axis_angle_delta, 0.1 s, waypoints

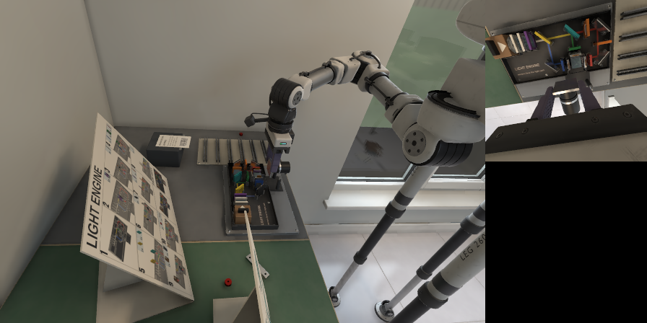R 605 -55 928, 0 1 -100, 30 -95 -1, 45. Base. Camera 636 575 1389, 8 -80 -60, -98 -17 10

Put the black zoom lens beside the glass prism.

position: 0.9 -3.1 -2.2; rotation: -0.31 -0.07 -0.95 2.4; gripper: 3.6
base: 0.0 0.0 0.0
